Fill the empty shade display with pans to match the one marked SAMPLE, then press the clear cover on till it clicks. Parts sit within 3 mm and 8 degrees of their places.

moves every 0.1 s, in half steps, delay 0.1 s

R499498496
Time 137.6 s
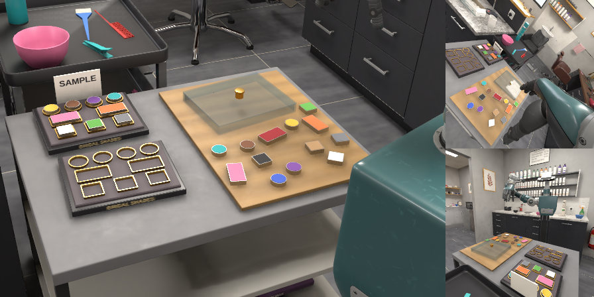C535 R559595494499600501434499575096t515488623i521606624m504606625r487607622l472604602e654560453

hold
Ri501500500r500489501l500498501
Ri502500500m501500500r500458494l502476507
R500500498m502500500r502436467l506446496
Rm502500500r503448447l507438468
Ri501500500r502475456l504461454
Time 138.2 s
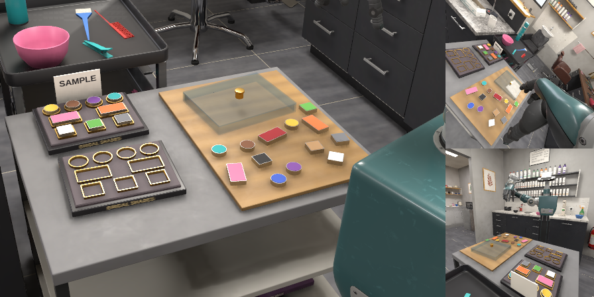C535 R559595494499600501434499575096t515488623i523605624m505606625r488564615l474579609e654560453

Rl502488462
hold
Ri500498501r500501495l501500494
R499508496500498500500t500506501i500491501m500494500
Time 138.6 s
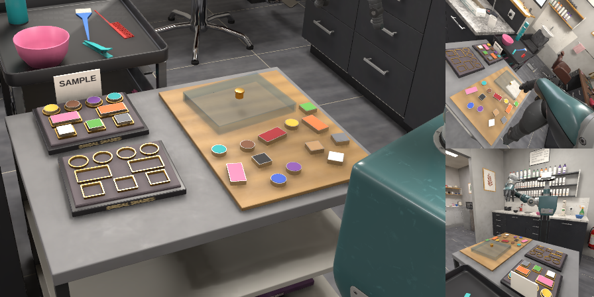C535 R559595494499600501434499575096t515488623i524605624m506606625r490539571l479539562e654560453

R501526494500494500500t500511501i500486501m500488500l500500499
R505550495500488500500t500512501i500488500m500488500
R510572494500482500500t500513500i500490499m500488500
R510574494500482500500t500513500i500489500m500488500
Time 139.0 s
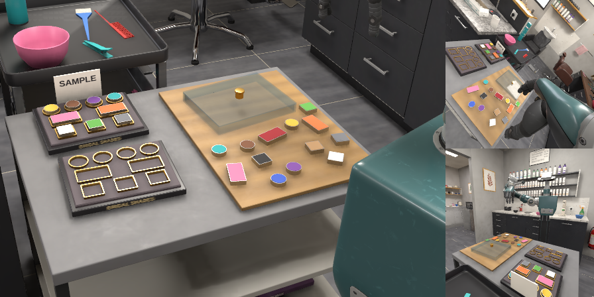C535 R559600493499600500431499573081t515498624i524592626m506596625r490540567l479539560e655565454

R506558493500484500500t500513500i500488500m500488500
R503540495502488500500t500513500i500489500m500488500
R503536495502490500500t500504500i500495500m500494500
R501536494500488500500t500503500i500497500m500495500
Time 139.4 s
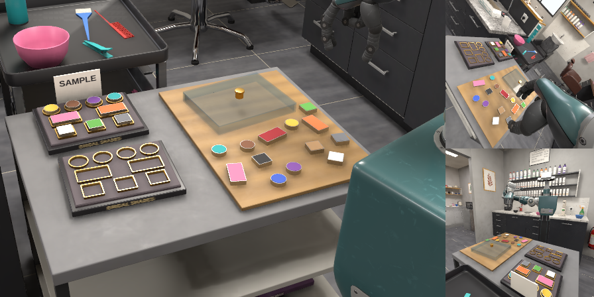C535 R561612493499600500424499565052t515513624i523579625m506582625r490540567l479539560e659580458

R499536496500488498500t500503500m500496500e502548507
R501548496500482498500e516482479
R508574494500474498500t500506499i500496499m500497499r500500499l500500499
R507598489498466501500t500501500i500499500m500499500l501500500
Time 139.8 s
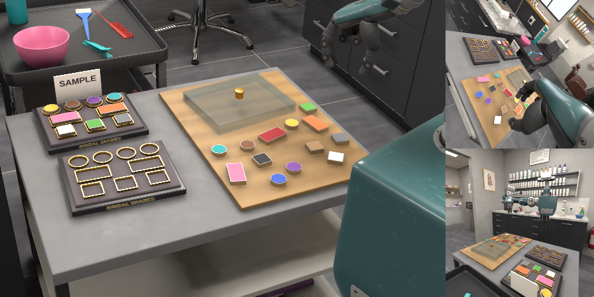C535 R561621493500600501418499557044t515517624i523576625m506576625r490540567l479539560e660590459

R500610492500462502500
R484606492500460502500
R462598488500460500500i500501500m500501500
R437582486500460500500
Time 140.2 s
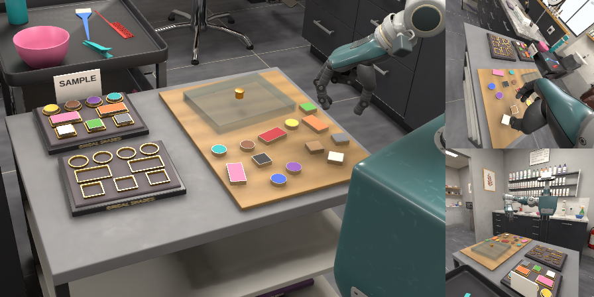C535 R561641492499600500406499535041t515518624i524575625m506575625r490540566l479539559e661587457

R413560484500462500500
R397538484500462500500
R388518484502464500500e385628553
R387508484502466500500e377592547
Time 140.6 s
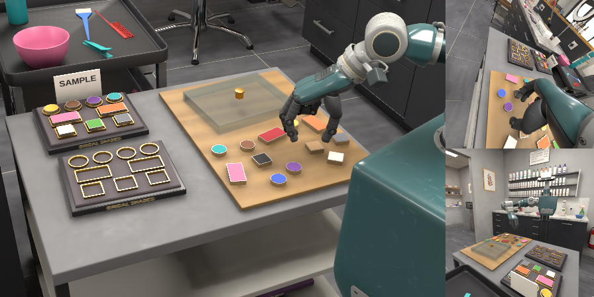C535 R543655489500600499400500505042t515518624i524575625m506576625r490540566l479539559e642621471

R387506482502470500500
R395516482500476500500
R413530486500486500500
R440538491
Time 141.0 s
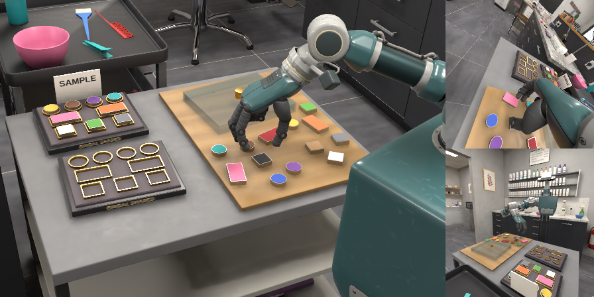C535 R521658486500600500401500486042t515518624i524575625m506576625r490540566l479539559e619633477

R471538493
R493528496
R499516496
hold
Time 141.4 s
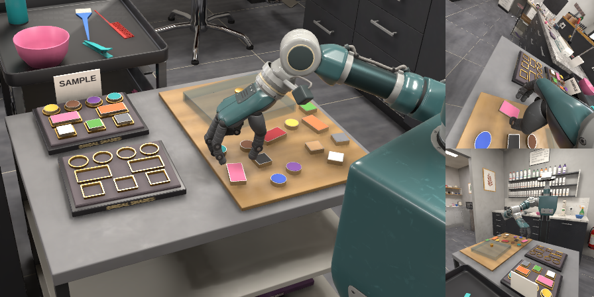C535 R515664485500600500401500485042t515518624i524575625m506576625r490540566l479539559e616636476

R499500498
hold
R500498498
hold
hold
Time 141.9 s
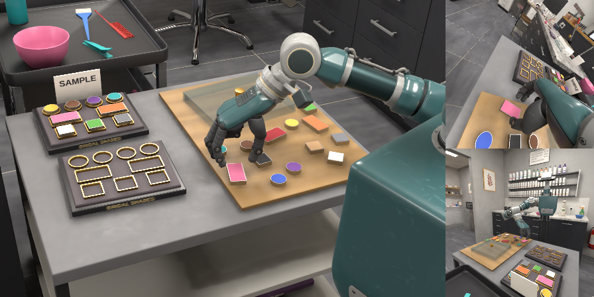C535 R515665485500600500401500485042t515518624i524575625m506576625r490540566l479539559e616636476

hold
hold
R499498496
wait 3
R501510496
R503522495
R503532495
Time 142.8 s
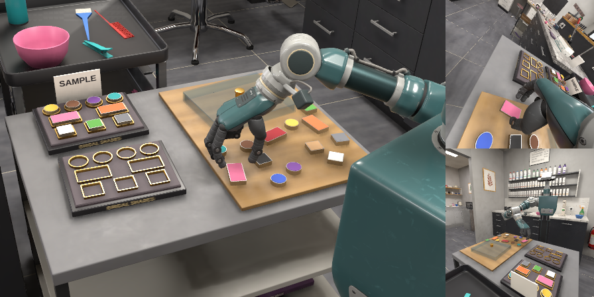C535 R515666485500600500401500485042t515518624i524575625m506576625r490540566l479539559e617636476

R503532497
R500526498
R499518498
R499510498
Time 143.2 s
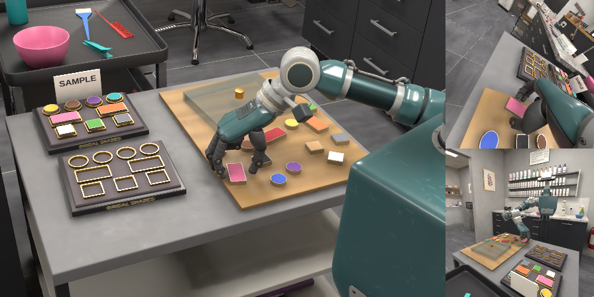C535 R516672485500600500401500485042t515518624i524575625m506576625r490540566l479539559e618639474

hold
R500502498
hold
Rm501500500
hold
Rm501500501
Rm500500501
hold
R500500498t500506500i500495500m500495500
R500496500t500511500i500489500m500490500
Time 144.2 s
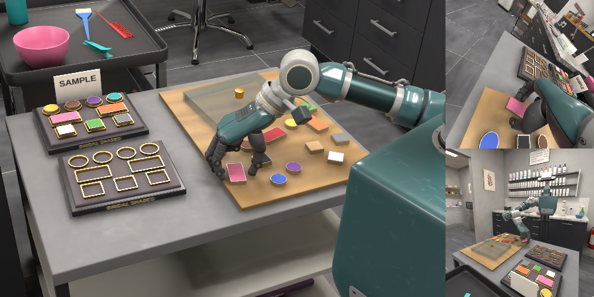C535 R516672485500600500401500485042t515518624i524575625m507575625r490540566l479539559e618639474

R501494502t500512500i500489500m500488500
R500494500t500501500i500499500m500499500
Rt500506498i500499499m499499498r500500499l500500499
Rt501512496i499497498m499497497r500500497l500500497
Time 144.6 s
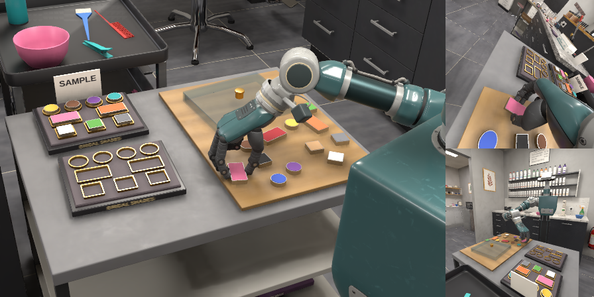C535 R516672486500600500401500485027t515525625i524567626m507567626r490540566l479539559e618638474

Rt501514497i499494499m499494498
Rt501512497i499493498m500493498r500500497l501500497
R500490498r500500497l501501498
R500472498i499492498l501501498
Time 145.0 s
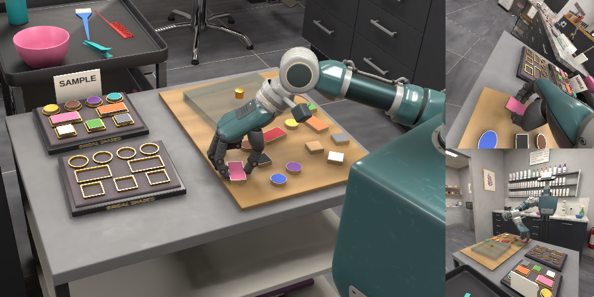C535 R516672486500600500401500485025t515527624i523568625m506568625r490540563l479539556e617638474

R490452498502506500500t501512497i499493499r500500497l500500498
R474438496502518500500l500500498
R454440493500530500500r500501497l500500498
R436456492500536500500
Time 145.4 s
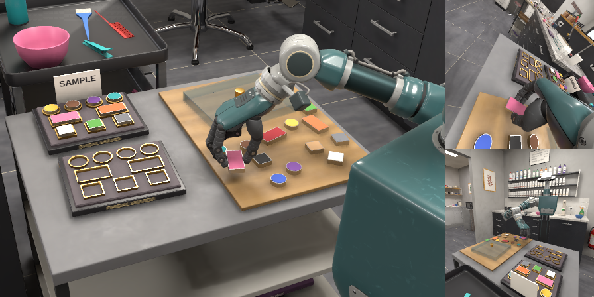C535 R514664486500600500401500490025t515527624i523568625m506567625r490540560l479540554e615636476

R426476490500540500500r500501498l500501498
R426490490500540500500
R430496491500542500500r500501498
R434498492502542500500
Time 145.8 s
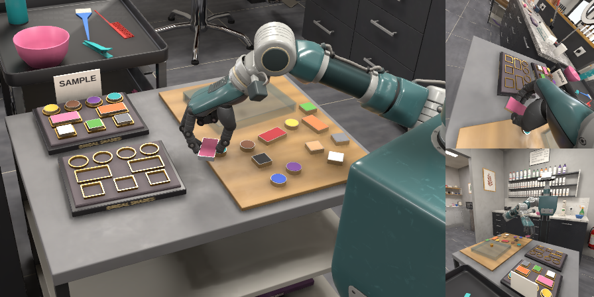C535 R499658484500600499402500519025t515527624i523567625m506567625r490541557l478541552e598638477

R434498492502540500500
R436498490502540500500t500512497r499501499l500501500
R436500490502540500500
R438500491502540499500
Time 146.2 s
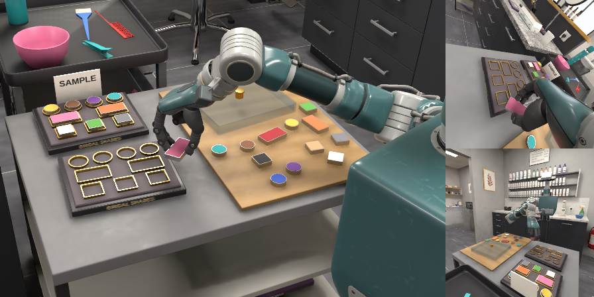C535 R487658483500600500410500543025t515527624i523567625m506567625r490542556l478541551e587639476

R436500492500540498500
R436498492500542500500
R434498492502542500500
R432498491502540500500
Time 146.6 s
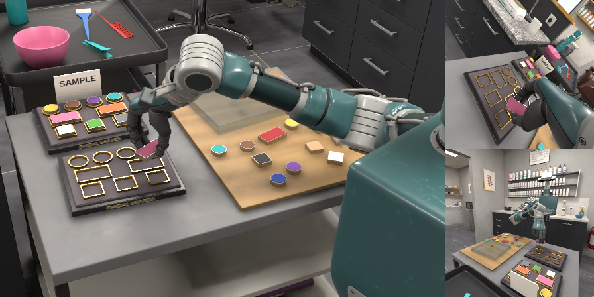C535 R474658482500600499425501567025t515527624i523567625m506567625r490542556l478542551e571639472

R428500490502540500500
R424502489502540500500e409472460
R424506489502538500500
R428512492502534500500
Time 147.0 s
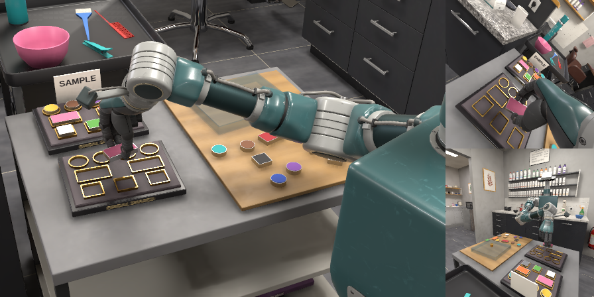C535 R460658481500600500447500585025t515527624i523567625m506567625r490542556l478542551e553636465

R444522492500526500500
R467528494500514500500e464478479
R488524497502506500500e488486497
R500512500502502500500e499492504
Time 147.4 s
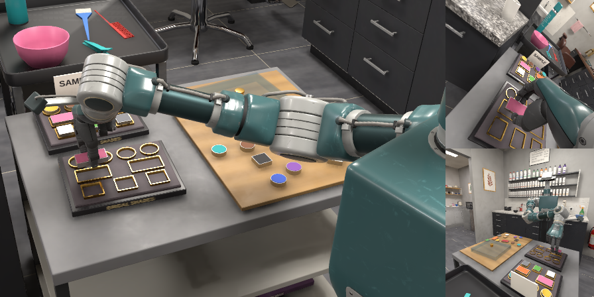C535 R448663479500600500464500593025t515527624i523567625m506567625r490542556l478542551e540630457

hold
R500498498
hold
hold
R503506497500502500500
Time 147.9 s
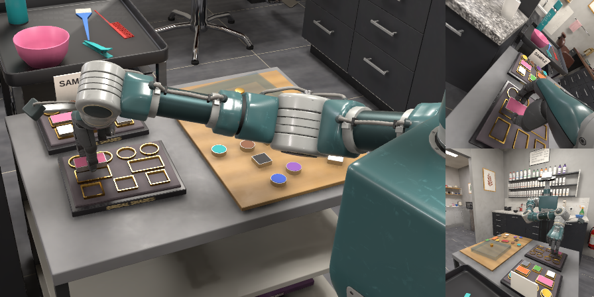C535 R448664480500600500464500593025t515527624i523567625m506567625r490542556l478542551e540630458

R505514495
R505520495500504500500
R503518497
R501514496
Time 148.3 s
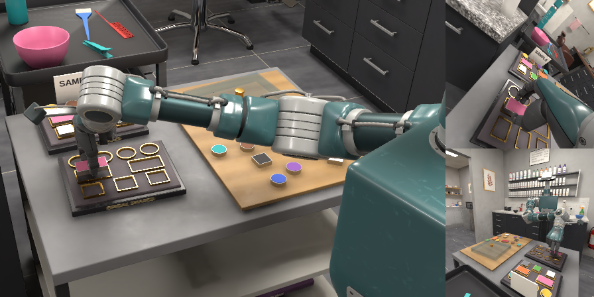C535 R449666479500600500466500594025t515527624i523567625m506567625r490542556l478542551e541631457

R501510496
hold
R500502498
hold
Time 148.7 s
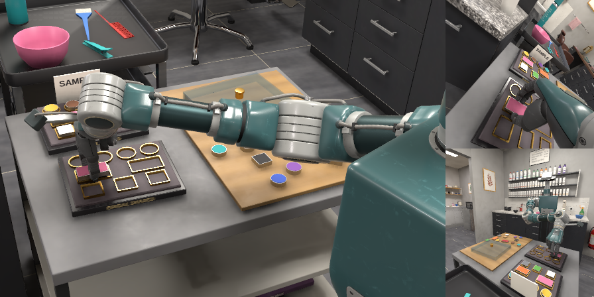C535 R449668479500600500466500594025t515527624i523567625m506567625r490542556l478542551e541632457

hold
hold
R500500498
R500502498
hold
Rt501513497m500495499r500501500
R501502496
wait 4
Rt501506498i500497499m500497499
Rt500500499i500499500m500499500
Rt500499500i500501500m500501500
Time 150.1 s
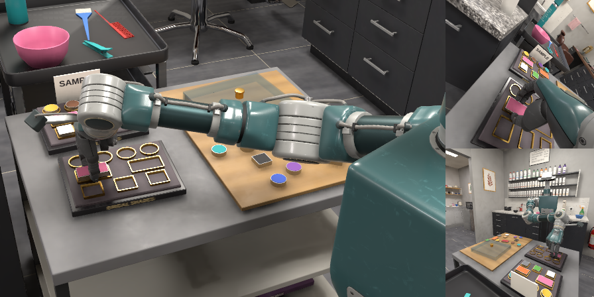C535 R449669479500600500466500594026t515526624i523567625m506567624r490543556l478542551e541633457

Rt500499500i500502500m500502500
Rt500499500i500503500m500503500
R500498498t500498500i500503500m500504500
R502482499t500490500i500508500m500511501r500498503l501498502
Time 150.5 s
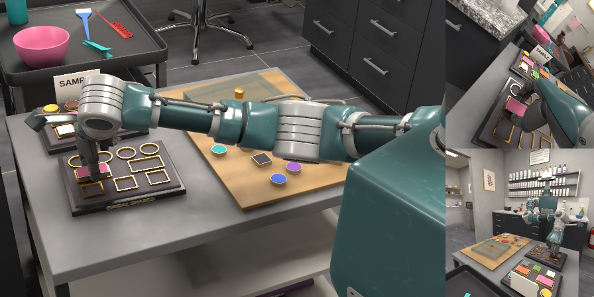C535 R449669479500600500466500594029t514525624i523570625m506569624r490543556l478542551e541633457

R506464501t501482500i500513500m500519501r500499503l500499502
R526448511t501482500i500514500m500515501r500498506l501498506
R552446522500498500500t500490500m500508500r500500504l500500504
R581460537t500497500l500499502
